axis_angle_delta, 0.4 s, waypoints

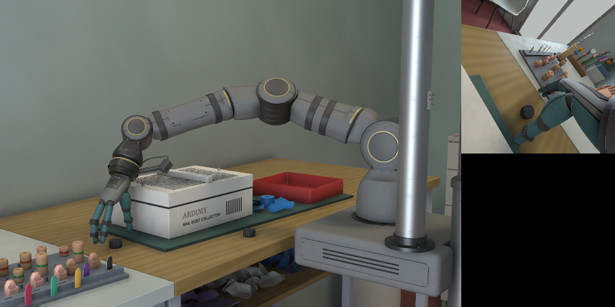R 451 417 32, 0 -1 -100, -23 97 -1, 81, tips 13 -10 103, 18 89 104, 3 89 105. Base. Camera -517 1225 385, 63 -76 -15, -77 -63 -1

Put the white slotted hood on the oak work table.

position: 0.0 -0.2 4.2; gripper: 5.6; thumb: 0.0 1.4 0.1; index: 0.0 -1.8 0.1; middle: 0.0 -1.9 0.0
